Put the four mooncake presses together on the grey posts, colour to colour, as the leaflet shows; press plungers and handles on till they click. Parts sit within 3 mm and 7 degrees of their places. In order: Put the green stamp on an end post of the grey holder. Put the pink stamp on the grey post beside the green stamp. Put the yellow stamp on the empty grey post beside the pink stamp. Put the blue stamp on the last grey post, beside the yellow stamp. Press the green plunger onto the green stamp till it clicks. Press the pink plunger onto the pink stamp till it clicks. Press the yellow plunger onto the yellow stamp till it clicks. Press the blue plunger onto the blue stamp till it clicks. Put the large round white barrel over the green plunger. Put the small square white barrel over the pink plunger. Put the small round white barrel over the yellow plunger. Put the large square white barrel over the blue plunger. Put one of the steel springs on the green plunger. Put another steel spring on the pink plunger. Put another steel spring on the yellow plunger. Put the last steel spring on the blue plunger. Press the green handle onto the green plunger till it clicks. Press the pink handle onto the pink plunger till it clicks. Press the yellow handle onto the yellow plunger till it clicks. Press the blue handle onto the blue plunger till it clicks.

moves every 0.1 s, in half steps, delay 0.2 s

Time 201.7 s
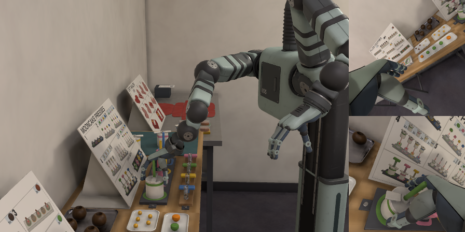C515 R481642574487597480415500553074t513496604i520582606m506583605r492534555e528562620 L567588490499600500597500524080t513510603i518411604m503411605r489410602e586497539

R504436527500504500500t500505500i500496500m500495500
R502428547500508500500i500496500e481436534
R503432570500512500500t500505500m500497500e485420541
R504444590500516500500t500501500i500500499m500499500e488416549
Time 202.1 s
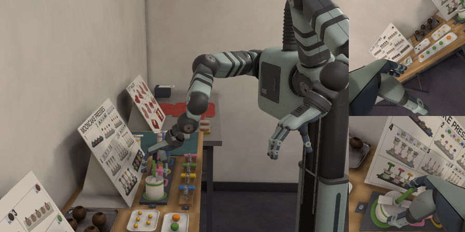C515 R481632577486597480416500555066t513500604i520579606m506579605r492534555e525552625 L567588490499600500597500524080t513510603i518411604m503411605r489410602e586497539

R505458601500518500500i500499500e495418551
R506470609502520499500e501426548
R507480610502520499500e507432543
R505484610500520500500e511436542
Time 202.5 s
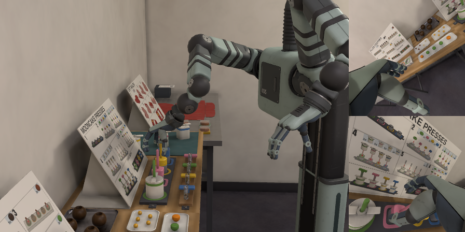C515 R481621595484597481423500564063t513502604i520578605m506577605r492534555e523535635 L567588490499600500597500524080t513510603i518411604m503411605r489410602e586497539

R505484610500520500500e506448549
R506484611502520499500i500501500e506454549
R506486609502520499500e503464554
R505488610500520500500e498474561
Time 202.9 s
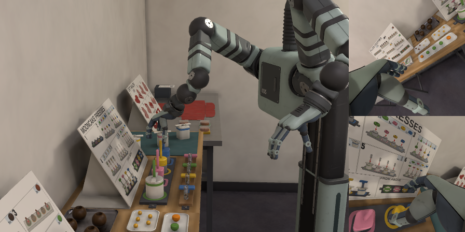C515 R482618617481597483433500574063t513501604i520577606m506577605r492534555e525523646 L567588490499600500597500524080t513510603i518411604m503411605r489410602e586497539

R505492610500520500500
R505494610500520500500
R506498609500520500500
R506502609500518500500
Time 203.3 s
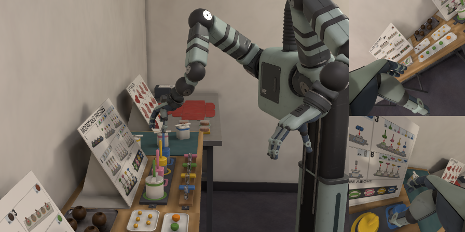C515 R483616640479597486444500583063t513501604i520578606m506577605r492534555e524518659 L567587490499600500597500524080t513510603i518411604m503411605r489410602e586497539

R506510609500518500500
R505522607500520500500
R505532604500520500500
R505538601500518500500
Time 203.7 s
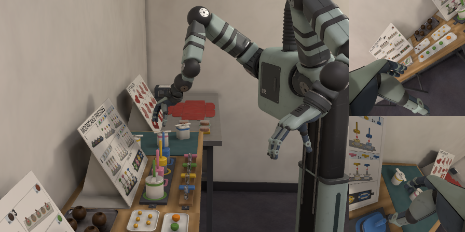C515 R483617662478597489456500590063t513501604i520578606m506577605r492534555e524518674 L567587490499600500597500524080t513510603i518411604m503411605r489410602e586497539

R505540601500518500500e491534564
R506540599501518502500e492536563
R505540594501516502500
R505536581500514500500
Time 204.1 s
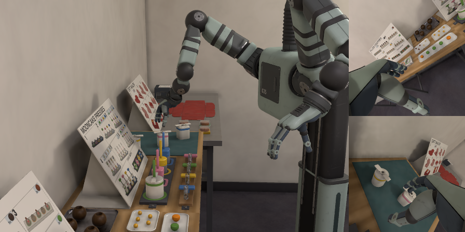C515 R484626684477597492468500595063t513501604i520578606m506577605r492534555e522524687 L567588490499600500597500524080t513510603i518411604m503411605r489410602e586497539

R504532569500512500500
R503524552500510500500
R502516537500508500500
R502510522
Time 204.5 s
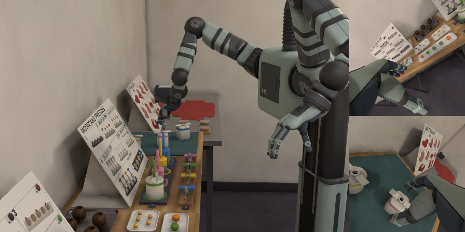C515 R484633700476597494478500597063t513501604i520578606m506577605r492534555e522530696 L567587490499600500597500524080t513510603i518411604m503411605r489410602e586497539

R503504510
R503500503501500502500
hold
hold
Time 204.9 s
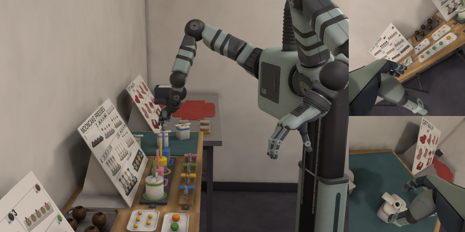C515 R484635704476597495480500598063t513501604i520578606m506577605r492534555e522531698 L567587490499600500597500524080t513510603i518411604m503411605r489410602e586497539

R502510499
R503524497
R503532497500498500500
R502534499
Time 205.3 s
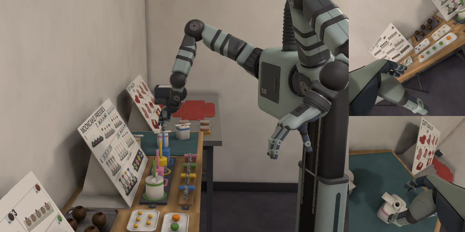C515 R484637704475597495480500598063t513501604i520578606m506577605r492534555e521533697 L567587490499600500597500524080t513510603i518411604m503411605r489410602e586497539

R502530499
R503522500
R503510500
hold
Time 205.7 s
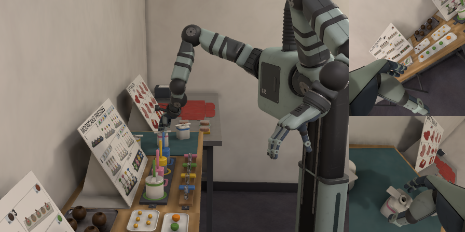C515 R484643703476597495479500598063t513501604i520578606m506577605r492534555e518537695 L567587490500600500597500524080t513510603i518411604m503411605r489410602e586497539

hold
Rt500504500i500498500m500496500
Rt500505500i500496500m500495500
Rt500505500m500495500
Rt500505500i500496500m500495500
